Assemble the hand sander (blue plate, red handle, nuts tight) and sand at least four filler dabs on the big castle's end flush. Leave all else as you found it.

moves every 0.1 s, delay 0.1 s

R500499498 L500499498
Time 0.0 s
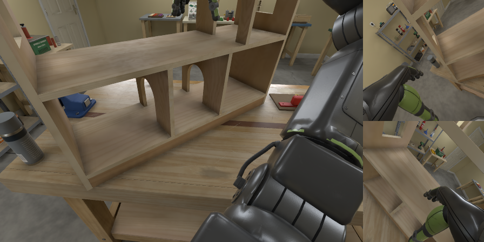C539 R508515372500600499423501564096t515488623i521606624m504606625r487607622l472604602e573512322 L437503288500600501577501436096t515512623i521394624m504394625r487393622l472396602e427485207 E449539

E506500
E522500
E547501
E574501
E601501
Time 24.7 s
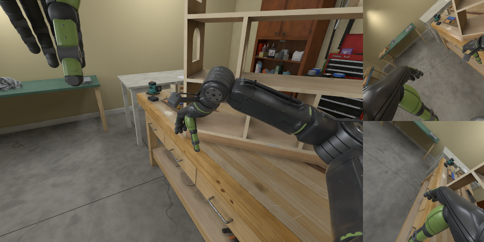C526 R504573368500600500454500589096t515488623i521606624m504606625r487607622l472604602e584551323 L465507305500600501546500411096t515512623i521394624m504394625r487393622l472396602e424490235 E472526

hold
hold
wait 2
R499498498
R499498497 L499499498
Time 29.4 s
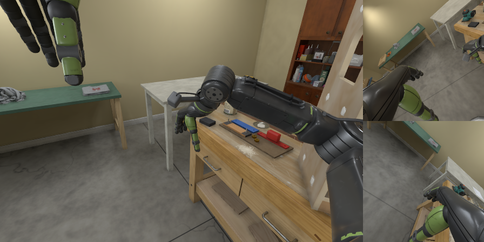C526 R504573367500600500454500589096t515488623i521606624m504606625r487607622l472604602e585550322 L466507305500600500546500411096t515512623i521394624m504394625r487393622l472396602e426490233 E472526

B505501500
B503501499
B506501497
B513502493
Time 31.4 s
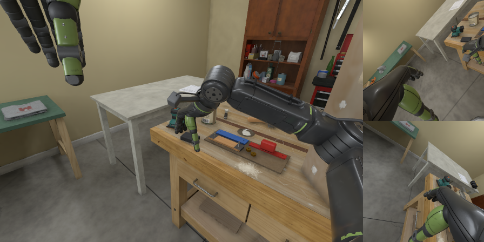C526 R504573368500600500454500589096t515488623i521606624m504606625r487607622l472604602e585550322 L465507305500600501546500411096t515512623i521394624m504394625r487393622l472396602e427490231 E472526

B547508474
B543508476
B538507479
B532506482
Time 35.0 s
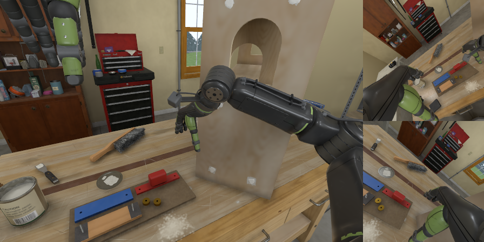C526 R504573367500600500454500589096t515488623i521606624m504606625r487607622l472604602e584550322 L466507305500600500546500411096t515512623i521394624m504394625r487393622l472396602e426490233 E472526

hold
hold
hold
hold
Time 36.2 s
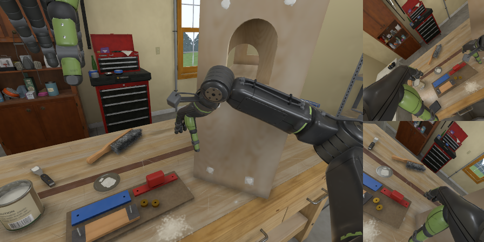C526 R504572367500600500454500589096t515488623i521606624m504606625r487607622l472604602e584550323 L465507305500600501545501411096t515512623i521394624m504394625r487393622l472396602e424490235 E472526

E550531
E563539
E554534
hold
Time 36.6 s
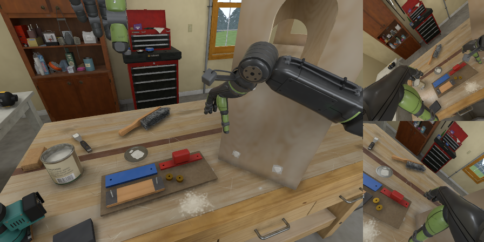C533 R531570364500600500473500596096t515488623i521606624m504606625r487607622l472604602e601547305 L481505311500600501527500404096t515512623i521394624m504394625r487393622l472396602e427487250 E483533

hold
hold
hold
hold
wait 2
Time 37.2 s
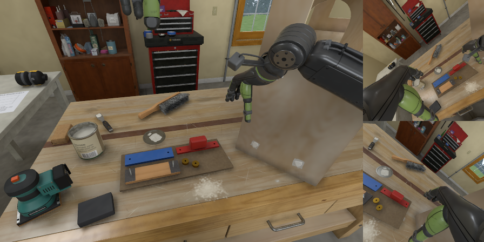C536 R542569361500600500480500598096t515488623i521606624m504606625r487607622l472604602e607546297 L488503312500600501519500402096t515512623i521394624m504394625r487393622l472396602e429486256 E488536

hold
Li501500500r500508501l500501501
Li502500500m501500500r500538496l502520507
Li502500500m502500500r502563471l505552498
Lr502554450l507563471
Lr502527451l505542452
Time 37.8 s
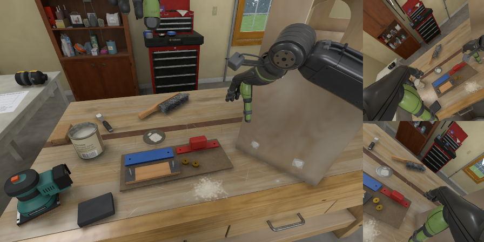C536 R542569361500600500480500598096t515488623i521606624m504606625r487607622l472604602e607546297 L488503312500600501519500402096t515512623i523395624m505394625r488447606l475434607e429486256 E488536

Lr501505473l502514464
Ll500499482
Lr501500498l500499496
Lr500500498l500499497
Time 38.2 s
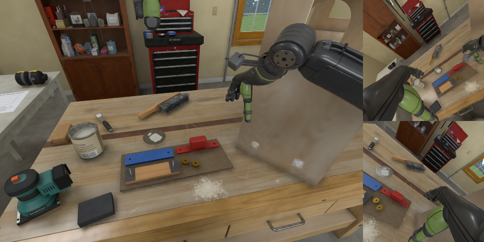C536 R542569361500600500480500598096t515488623i521606624m504606625r487607622l472604602e607546297 L488503312500600501519500402096t515512623i523394624m506394625r490460568l478461562e429486256 E488536

Ri501500500r500492501l500499501 Ll501500498
Ri502500500m501500500r500462496l502480507
Ri502500500m502500500r502437471l505448498
Rm502500500r502446450l507437471
Rr502473451l505458452
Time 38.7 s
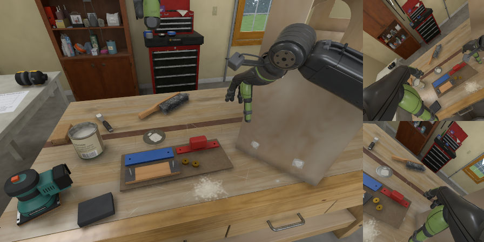C536 R542569361500600500480500598096t515488623i523605624m505606625r487566616l474580609e607546297 L488503312500600501519500402096t515512623i523394624m506394625r490460566l479461560e429486256 E488536

Rr501495473l502486464
Rl500501482
Rr500501497l500501496
R500503498t500511501i501485501m500488500l501501496 L498504501t500489501i501514501m500512500
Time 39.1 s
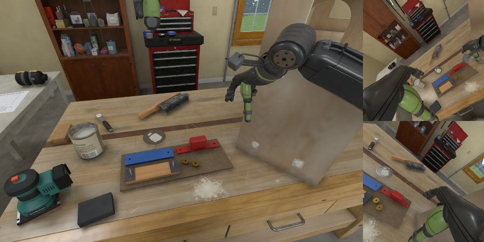C536 R542569361500600500480500598096t515488623i523606624m506606625r490540568l478538563e607546297 L488503312500600501519500402096t515512623i523394624m506394625r490460566l479461560e429486256 E488536

R501510497t500512501 L496513506
R503521496t500513501i500487500m500488500 L493525512t500487501i500513500m500512500
R504531495t500512500i500489500m500488500 L490537518t500488500i500504500m500511500
R505532495500499500500t500513500i500488500m500488500 L489544522t500494500i500505500m500505500e485512515
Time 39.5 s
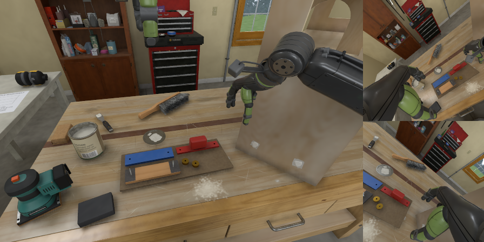C536 R543574361500600500480500598078t515500624i524590625m506595625r490540566l479539560e608548296 L487509315500600501519501402079t515501624i524409625m506406625r490460566l479461560e426488258 E488536

R504525496t500512500i500489500m500488500 L489545523500499500500t500495500i500504500m500505500e487513515
R502515496t500504500i500495500m500495500 L489546523t500497500m500501500r500499500e489514516
Rt500503500i500498500m500495500 L489545522t500490500i500505500m500505499r500499498l500499498
Rt500503500m500496500 L489545522t500497500i500502500m500502500r500499500l500500499
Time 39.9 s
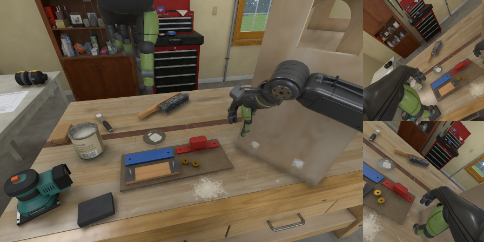C536 R545585360500600500480500598052t515513624i524578625m506581625r490541566l479539560e611553292 L483530326500600500520500402065t515493624i524414625m506413625r490460566l479461560e420493265 E488536

R499498499 L488545522t500501500i500499500r500500501l500500501
Rt500503500i500498500 L489545523i500498500l500500501e494517517
Rt500508499i499495499m500496499r500500498l500500498 L489545523500499500500t500503500e497517517
Rt500501500i499500500m501500500r501500500l500499500 L490546523e498520518
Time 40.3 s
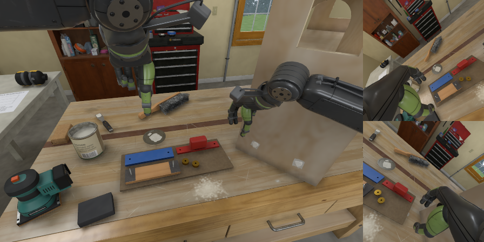C536 R545585360500600500480500598047t515516624i524577625m506577625r490541566l479539560e612553292 L478550336500600500520500402061t515491624i524415625m506415625r490460566l479461560e417501272 E488536

Ri500502500m500501500 L490545522e498521518
Rr500500501l500500501 L489545523e498522518
Rm500501500 L488545523e499523518
L489545522501499500500
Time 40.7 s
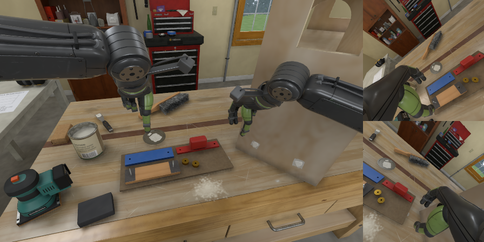C536 R545585359500600500480500598045t515517624i523577625m506577625r491540566l479538559e612553292 L474570347500600500521500402062t515492624i524414625m506415625r490460566l479461560e416510280 E488536

L489545522
L489544523
L490545523
L490545523e501538517
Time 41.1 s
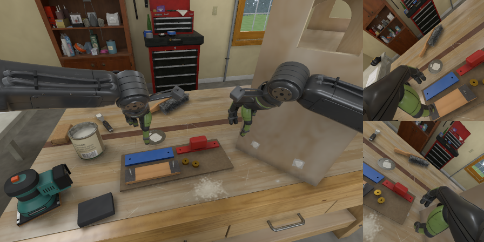C536 R545585359500600500480500598046t515517624i524578625m506577625r490540566l478539560e612553292 L470590358500600500522500402062t515492624i524414625m506415625r490460566l479461560e416522288 E488536

L489545523
L490540520
L493530514
L496517508
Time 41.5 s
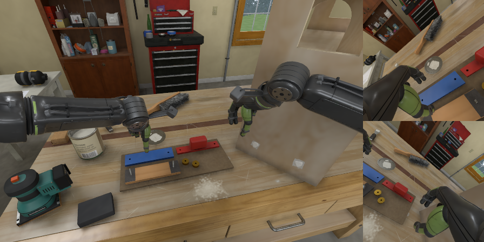C536 R545585359500600500480500598046t515517624i524578625m506577625r490540566l478539560e612553292 L466610368500600500522500402062t515492624i524414625m506415625r490460566l479461560e417537294 E488536

Le501511503
hold
hold
L498499499
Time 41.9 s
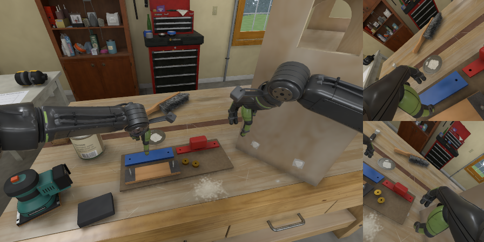C536 R545585359500600500480500598046t515517624i524578625m506577625r490540566l478539560e612553292 L465615371500600500522500402062t515492624i524414625m506415625r490460566l479461560e418542295 E488536

hold
L499499498500499500500
L498498498
hold
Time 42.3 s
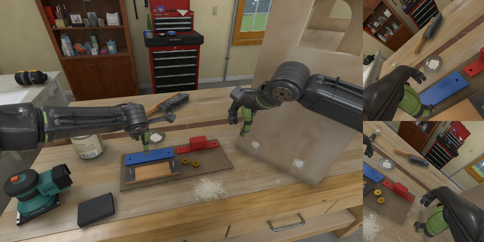C536 R545585359500600500480500598046t515517624i524578625m506577625r490540566l478539560e612553292 L465615371500600500523500403062t515492624i524414625m506415625r490460566l479461560e418542295 E488536

hold
hold
L500504500
L501511501
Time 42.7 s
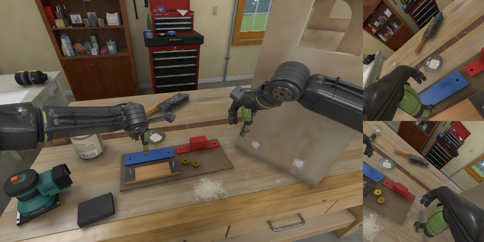C536 R545585359500600500480500598046t515517624i524578625m506577625r490540566l478539560e612553292 L464615371500600500523500403062t515492624i524414625m506415625r490460566l479461560e417541295 E488536

L502519503500501500500
L503524504
L503525503
L502521501e502523502
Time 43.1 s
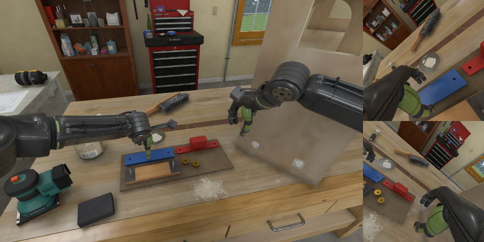C536 R545585359500600500480500598046t515517624i524578625m506577625r490540566l478539560e612553292 L466624372500600500522500402062t515492624i524414625m506415625r490460566l479461560e420547297 E488536

L500516500e500521501
L499512499e502513501
L499507499e503506501
L499504499e502502500
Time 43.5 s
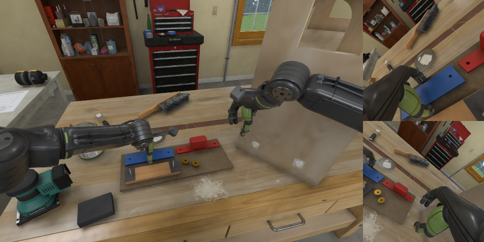C536 R545585359500600500480500598046t515517624i524578625m506577625r490540566l478539560e612553292 L466631373500600500522500402062t515492624i524414625m506415625r490460566l479461560e420554297 E488536

hold
hold
Lm501499500
Lt500495500i500505500m501505500
hold
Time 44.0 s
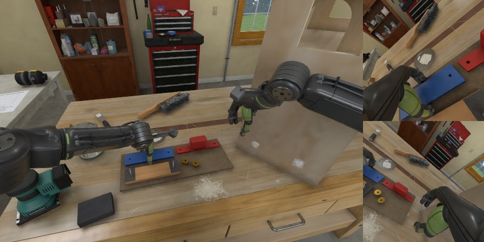C536 R545585359500600500480500598046t515517624i524578625m506577625r490540566l478539560e612553292 L466631373500600500522500402062t515492624i524415625m506415625r490460566l479461560e421555298 E488536

Li500505500m500505500
Lt500496500i500505500m500505500
Lt500496500i500505500m500505500
Lt500501500i500501500m500505500
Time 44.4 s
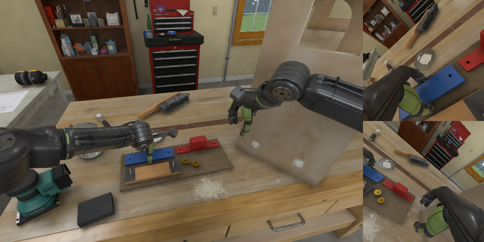C536 R545585359500600500480500598046t515517624i524578625m506577625r490540566l478539560e612553292 L466631373500600500522500402052t515487625i524420625m507420625r490460566l479461560e421555298 E488536

Lt500493499i500503499m500503499r500500499
Lt501484498i499506499m499506498r500500497l500500497
Lt502476496i499510499m499508498l501500497
Lm499509498r500500497
Lt501477496i499512499m500511498r500500497l501499498
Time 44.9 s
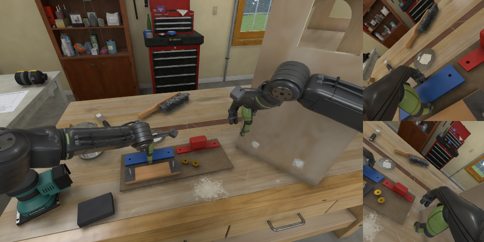C536 R545585359500600500480500598046t515517624i524578625m506577625r490540566l478539560e612553292 L466631373500600500522500402049t515485624i524421625m506421625r490460564l479461557e421555298 E488536

Ll501500498
Lr500500497l500500498
Lr500500497l500500498
hold
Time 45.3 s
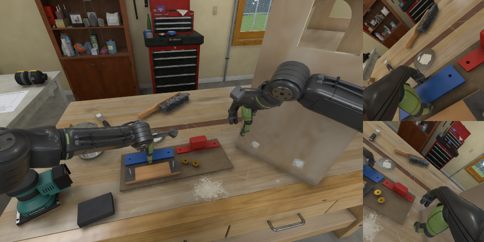C536 R545585359500600500480500598046t515517624i524578625m506577625r490540566l478539560e612553292 L466631373500600500522500402049t515485624i524422625m506422625r490460560l479460555e421555298 E488536

Lr500499497l500499498
hold
L500499498
Lr500499499l500499499
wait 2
